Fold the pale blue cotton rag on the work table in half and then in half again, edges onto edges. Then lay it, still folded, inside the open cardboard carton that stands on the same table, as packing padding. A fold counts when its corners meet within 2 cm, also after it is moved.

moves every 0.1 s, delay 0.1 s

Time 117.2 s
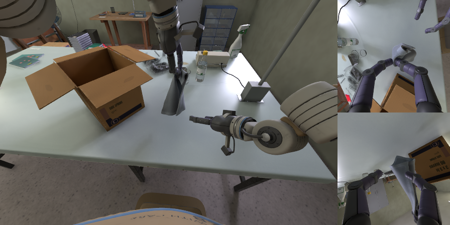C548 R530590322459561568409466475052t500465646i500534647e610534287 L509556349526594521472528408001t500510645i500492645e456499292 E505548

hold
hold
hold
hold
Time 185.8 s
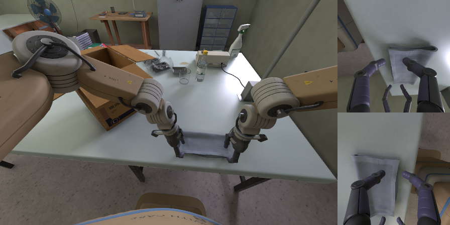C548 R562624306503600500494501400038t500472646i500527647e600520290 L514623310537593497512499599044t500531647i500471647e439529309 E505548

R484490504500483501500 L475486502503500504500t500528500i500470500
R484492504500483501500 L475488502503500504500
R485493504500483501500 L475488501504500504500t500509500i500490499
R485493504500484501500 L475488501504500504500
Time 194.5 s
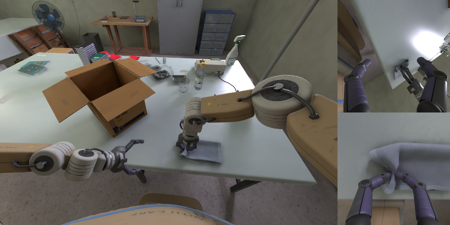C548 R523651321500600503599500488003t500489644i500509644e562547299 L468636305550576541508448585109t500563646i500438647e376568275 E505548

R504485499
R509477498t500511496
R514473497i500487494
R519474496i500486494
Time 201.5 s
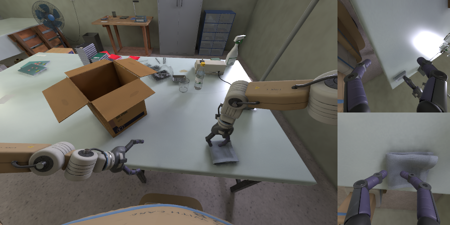C548 R562644323499599486600501500029t500477646i500522647e590543297 L467636305550576541508448585109t500563646i500438647e375568275 E505548

R509514498500498500500
R501509499500500500500
R494504499499505500500
R487501499499509500500
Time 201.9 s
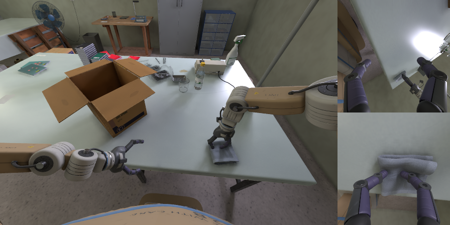C548 R563649323499599486600501499028t500478646i500522647e590546297 L467636305550576541508448585109t500563646i500438647e375568275 E505548

R480500499498514500500
R475499499497517500500
R473500498497519501500t500498500
R473499498497519501500
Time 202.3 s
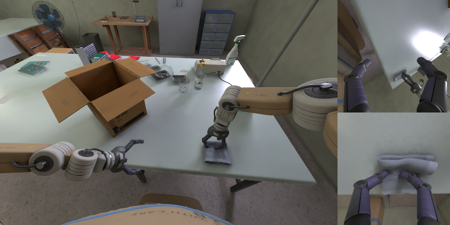C548 R554649323496598483597500477028t500478646i500522647e584549298 L468636305550576541508448585109t500563646i500438647e375568275 E505548

R474499498497519501500
R473499498497519501500
R473499499498519502500
R474499498498519502500
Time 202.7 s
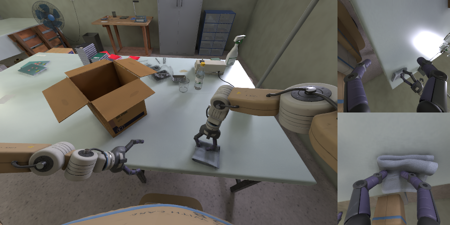C548 R543649322489598481588500453029t500477646i500522647e579552298 L468636305550576541508448585109t500563646i500438647e375568275 E505548

R475499498497519502500
R474500498497519502500
R474500498498518503500t500499501
R475499499499518503500i500500499
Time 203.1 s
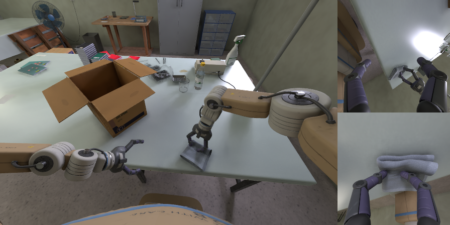C548 R532649322481596481572500431029t500477646i500522647e575556298 L468636305550576541508448585109t500563646i500438647e375568275 E505548

R476499498498518503500
R475499498498519503500
R475499498498519503500i500501500
R475499498499519503500
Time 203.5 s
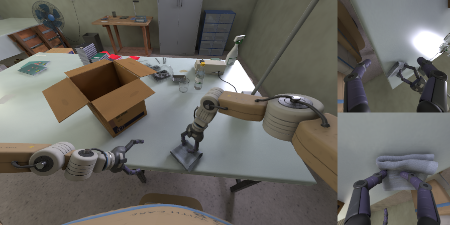C548 R521649322473595484551500414029t500477646i500522646e574559297 L468636305550576541508448585109t500563646i500438647e375568275 E505548

R475499498499518503500i500501501
R475499498499518503500
R475499497499518503500
R475499497499519503500
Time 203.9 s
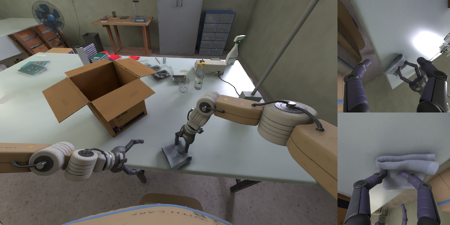C548 R510649322466594490527500404029t500477646i500523646e572563296 L468636305550576541508448585109t500563646i500438647e375568275 E505548

R473499496500519503500
R473499495500518503500t500500499
R474499492500517503500
R474499489500515503500
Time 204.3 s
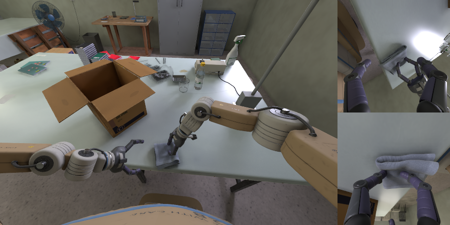C548 R499649320461592499501500400029t500477646i500523646e570568294 L468636305550576541508448585109t500563646i500438647e375568275 E505548

R476499487500513502500
R478499484500511501500
R480499484501509501500i500499500
R481499483501507501500t500503500i500494499
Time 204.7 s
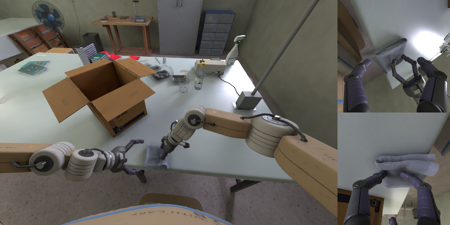C548 R489649315460592506485500401029t500477645i500522646e567572293 L468636305550576541508448585109t500563646i500438647e376568275 E505548

R484499485500506501500t500507498i500489497
R488499487500504501500i500490497
R493499492t500504499i500495499
R498499497500501500500i500500501
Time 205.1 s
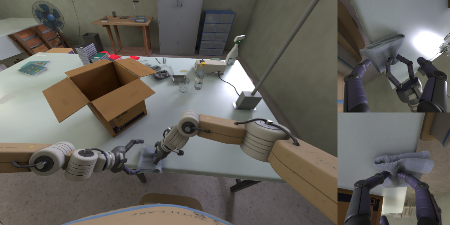C548 R484649310460591509479500402015t500482644i500513644e564574291 L468636305550576541508448585109t500563646i500438647e376568275 E505548

R501499499t500500501i500502501
Ri500502501
hold
hold
R501499497t500499501i500502501 L503500491
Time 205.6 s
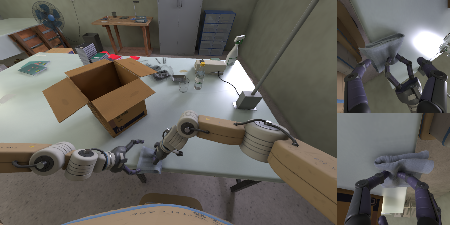C548 R484649310460591509478500402017t500482645i500515645e564574291 L468636305550576541508448585109t500563646i500438647e376568275 E505548

R500499495500499500500 L505501482
R500499493 L508504475501500500500
R500499492500498500500 L509508474502501499500
R501500493 L507516480504501499500
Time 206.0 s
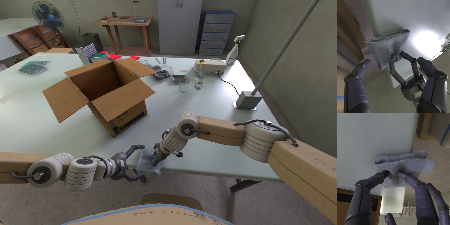C548 R483649308460591508479500402019t500480646i500516646e564574291 L471638296551576542509448585109t500563646i500438647e376575270 E505548

R501500494 L503524487507500499500
L501527493509499499500
L499528496509499499500
L499523498509500500500
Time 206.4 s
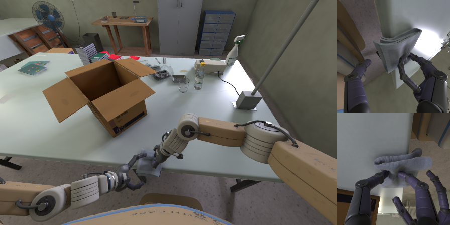C548 R483649307460591508480500402019t500480646i500516646e564575291 L471649293551570549508439579109t500563646i500438647e379587259 E505548

L500518498507500500500
L501510497
L501503498
R500499499
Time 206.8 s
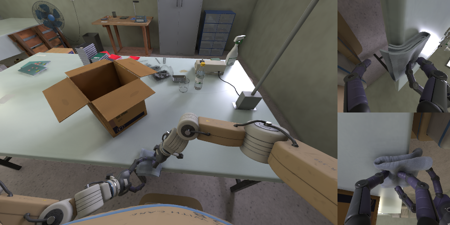C548 R483649307460591508480500402019t500481646i500516646e564575291 L471654293551567553508435575109t500563646i500438647e381590256 E505548

hold
hold
hold
L501499499
L502499499
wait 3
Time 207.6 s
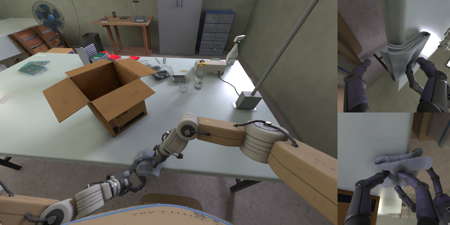C548 R483649307460591508480500402019t500481646i500516646e564575291 L471655293551567553508435575109t500563646i500438647e381590256 E505548

L501499507e501498509
L502499515e501496514
L503499523e502494517
L503499525501500499500e503494517
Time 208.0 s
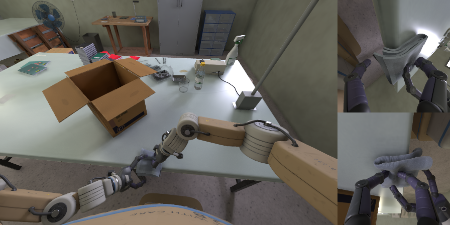C548 R483649307460591508480500402019t500481646i500517646e564575291 L472655299551567553508435575109t500563646i500438647e382589260 E505548

L503499523
L503498518t500498500
L502494509t500495501i500506501
L500491502499500500500t500495500i500505500
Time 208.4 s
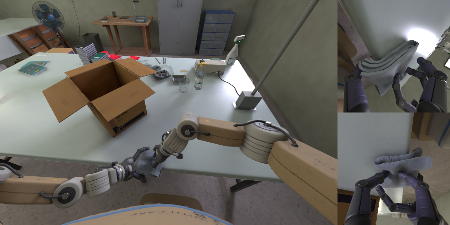C548 R483649307460591508480500402019t500481646i500517646e564575291 L472654307552566554507434575106t500561646i500439647e382587265 E505548

L500489497t500496500
L501488496i500504500
L501490496499500501500t500498500i500504500
R501499499 L500491497t500498500i500504500
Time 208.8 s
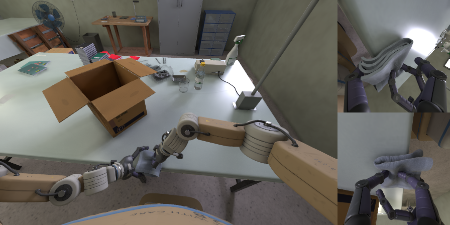C548 R483649307460591508480500402019t500481646i500517646e564575291 L472650306552567553507435576096t500557646i500445647e381585265 E505548

L500491497t500497500i500504500
L500491496t500495500i500504500
L501493496499500500500t500497500i500504500
L501496497t500492500i500504500
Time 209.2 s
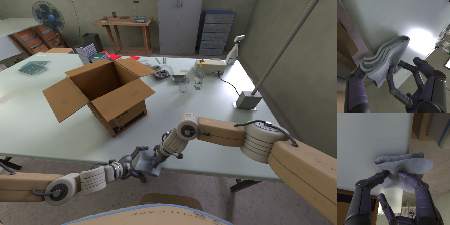C548 R483649307460591508480500402019t500481646i500517646e564575291 L472647305552568552507436576087t500552646i500449647e380584265 E505548

L501498497t500492500i500505500
L501498496499500500500t500492500i500505500
L500498496t500494500i500505500
L500497497t500496500i500505500
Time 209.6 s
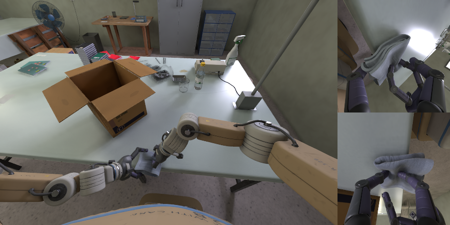C548 R483649307460591508480500402019t500481646i500517646e564575291 L472647304552569551507437577073t500544646i500454647e380584265 E505548

L501498497t500495500i500505500
R501498499 L501500497499500500500i500505500
R503494499 L501501497t500496500i500505500
R505488498 L500500497t500495500i500505500
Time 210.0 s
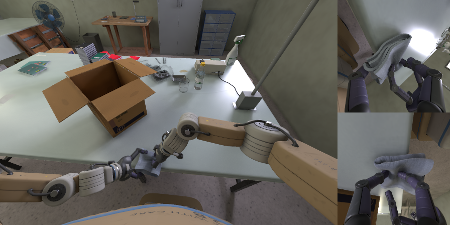C548 R484648307460591508480500402019t500481646i500517646e564574291 L472647303552569551507438578063t500539646i500459647e380584265 E505548

R508483497 L500500496t500495500i500505500
R510479497500499500500 L500500496499500500500t500495500i500505500
R517477498500497499500t500496500i500506500 L501501497t500495500i500505500
R525478499500494498500 L501500498t500495500i500510500
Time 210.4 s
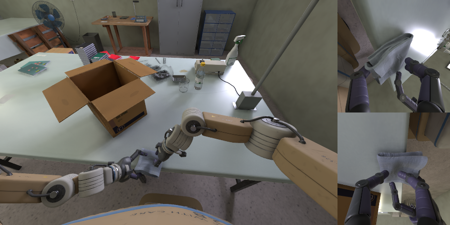C548 R488640306460591507482500402021t500480646i500518646e569571293 L472648302552570550507438578052t500533646i500465647e379584265 E505548

R534481500500491497500 L501500497499500501500t500495500i500505500
R539484501499490496500e526478507 L501500496t500495500i500505500
R542486501499489495500e527470508 L501500496t500495500i500506500
R542487501499488495500e526471506 L500501496t500495500
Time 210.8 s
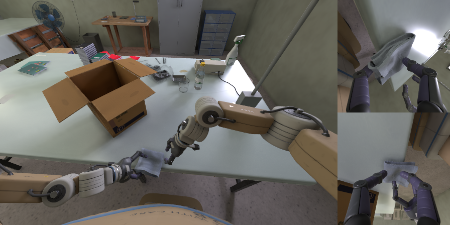C548 R503634307464593502495501400029t500477646i500523646e580563296 L472648301551570549508439579039t500526646i500471647e379584265 E505548

R543487501500487495500e526473503 L500500497499500500500t500495500i500506500
R543486501500488495500e525472501 L500500497t500495500i500506500
R543487501500488495500e525476498 L500500497t500495500i500506500
R544487501500488495500e524474497 L500501496499500500500t500495500i500506500
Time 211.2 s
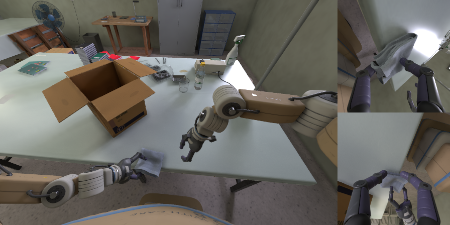C548 R521629308471596497512501401029t500477646i500523646e591552296 L472649300551571548508440580025t500520646i500478647e379584264 E505548

R543487501501488495500e522470496 L501501496t500495500i500506500
R542486502501488495500e521471494 L501501497t500495500i500506500
R542487501501488495500e520478493 L501500496t500495500i500506500
R542488501501489495500e520480492 L500500497t500495500i500506500
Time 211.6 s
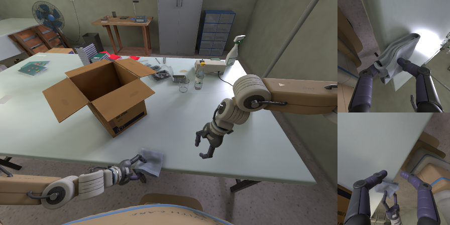C548 R538624309478597494529501404029t500477646i500523646e601541293 L472650299551571548508441580014t500515646i500484647e379584264 E505548

R536489500501490495500e516483493 Lt500495500i500506500
R529490500501492496500e511487493 L500499498t500494499i500507499
R517494500 Lt500493499i500508499
Lt500495499i500508499
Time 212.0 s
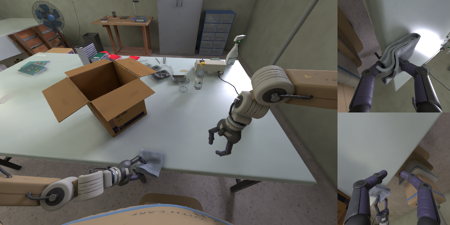C548 R550620309484598494540501408029t500477646i500523646e607535290 L471650299551571548508441580008t500512647i500487648e379584264 E505548

Lt500495498i500507497
Lt500491496i500513494
Lt500487494i500517492
Li500517493
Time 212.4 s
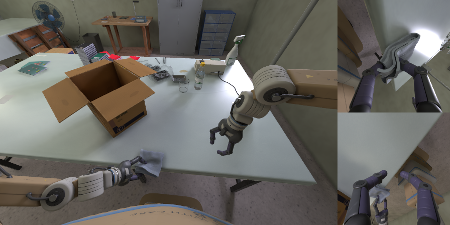C548 R550621309484598493540500408029t500477646i500523646e607535290 L471650299551571548508441580006t500512647i500489647e379585264 E505548

Li500517493
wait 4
L500499499
hold
hold
L501490500496500501500
L501480501492500501500
L502471502489500501500
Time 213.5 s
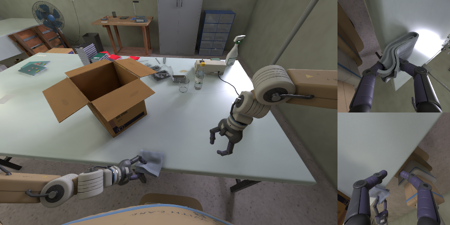C548 R550621309484598493540500408029t500477646i500523646e607535291 L472647299551574544508445583006t500511647i500489647e378581267 E505548

L503466502487500501500
R501498498 L502462504485500502500
L501462505484500503500
L500460507482499505500e524447552
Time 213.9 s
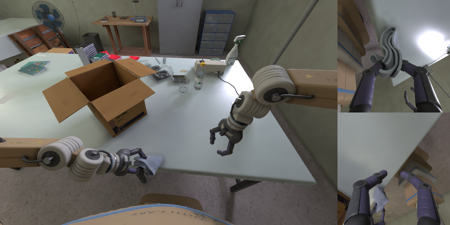C548 R551620309484598493540500408029t500477646i500523646e607535290 L473632300551581529508462592006t500511647i500489648e382566285 E505548

L500461507482499505500e522448539
R500499499 L501464505483499505500
L501471503487499503500
L501481501492500502500
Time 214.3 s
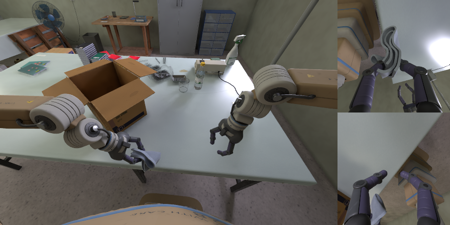C548 R550620309484598493540500408029t500477646i500523646e607535290 L473618302546588512508483598006t500511646i500488648e388549296 E505548

L501492500
hold
hold
hold
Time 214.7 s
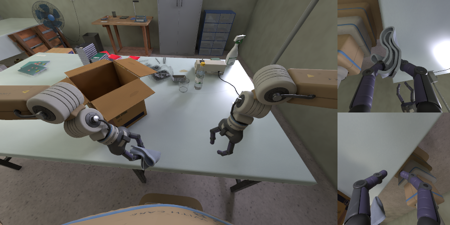C548 R550620309484598493540500408029t500477646i500523646e607535290 L473617303545589509508486599006t500511646i500488648e389547297 E505548

hold
hold
hold
hold
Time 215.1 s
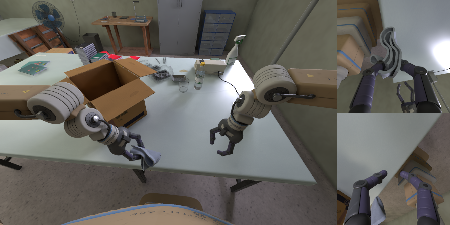C548 R550620309484598493540500408029t500477646i500523646e607535290 L473617303545589509508486599006t500511646i500488648e389547297 E505548

hold
hold
hold
hold
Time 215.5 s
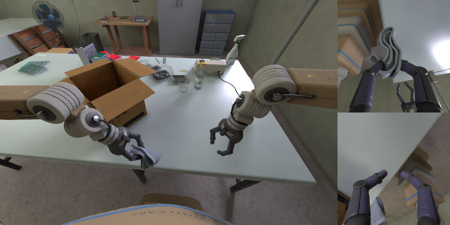C548 R550620309484598493540500408029t500477646i500523646e607535290 L473617303545589509508486599006t500511646i500488648e389547297 E505548

hold
hold
hold
hold
